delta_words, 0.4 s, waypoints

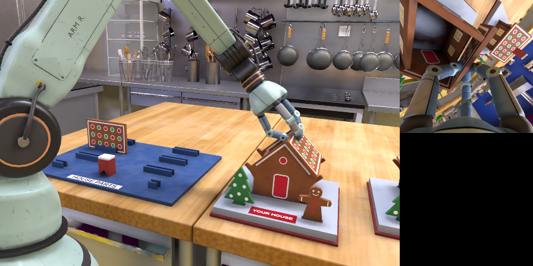R 238 219 757, 62 73 -29, 67 -69 -29, 5, tips 0 -15 146, 7 4 145, -8 5 145. Base. Camera 385, 1 28 96, 100 -3 0

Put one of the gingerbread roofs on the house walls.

R right 0 open 11t500495501i505503501m495502500 B500500500
